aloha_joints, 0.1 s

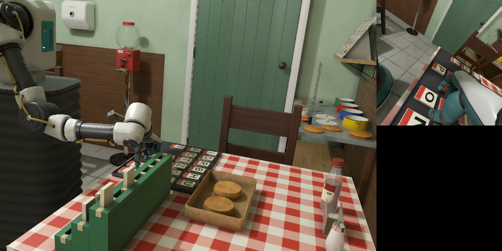R joints 28 15 68 -128 93 102, 483 -141 33, -9 5 -99, 23 97 3, 31, tips 15 15 124, 15 78 126, 6 43 74, -10 40 66, -21 39 60. Torso joints 340. Base. Camera 722 -1199 498, -8 95 -29, 99 10 7
[0.487, 0.257, 1.181, -2.232, 1.619, 1.778, 0.32, 0.015, 0.015, 0.124, 0.015, 0.078, 0.126, 0.006, 0.043, 0.074, -0.010, 0.040, 0.066, -0.021, 0.039, 0.060, 0.340, 0.000, 0.000, 0.000]

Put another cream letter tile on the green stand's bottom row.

[0.489, 0.256, 1.176, -2.233, 1.618, 1.777, 0.33, 0.016, 0.015, 0.124, 0.015, 0.078, 0.126, 0.006, 0.043, 0.074, -0.010, 0.040, 0.066, -0.021, 0.039, 0.060, 0.340, 0.000, 0.000, 0.000]
